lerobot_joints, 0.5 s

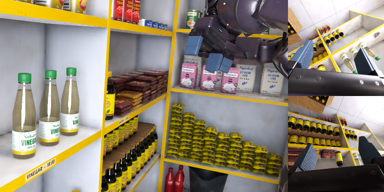R joints 131 45 -59 134 84 -94 83, 543 46 917, 18 27 -95, -55 82 13, 94. L joints -21 101 90 134 90 -111 20, 555 412 968, 14 38 -91, 46 79 40, 94. Torso joints 17. Camera 443 1261 1012, 30 -94 -18, -95 -32 8
{"right_j1.pos": 131.0, "right_j2.pos": 45.3, "right_j3.pos": -59.1, "right_j4.pos": 133.6, "right_j5.pos": 83.5, "right_j6.pos": -94.4, "right_j7.pos": 83.0, "right_grip.pos": 100, "left_j1.pos": -20.6, "left_j2.pos": 100.9, "left_j3.pos": 90.1, "left_j4.pos": 134.1, "left_j5.pos": 90.2, "left_j6.pos": -110.8, "left_j7.pos": 19.8, "left_grip.pos": 100, "t1.pos": 17.1}

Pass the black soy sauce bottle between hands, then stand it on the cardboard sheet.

{"right_j1.pos": 127.8, "right_j2.pos": 45.3, "right_j3.pos": -64.8, "right_j4.pos": 131.3, "right_j5.pos": 67.1, "right_j6.pos": -87.4, "right_j7.pos": 60.6, "right_grip.pos": 100, "left_j1.pos": -23.3, "left_j2.pos": 108.6, "left_j3.pos": 84.1, "left_j4.pos": 134.4, "left_j5.pos": 73.2, "left_j6.pos": -107.0, "left_j7.pos": 8.2, "left_grip.pos": 100, "t1.pos": 17.0}
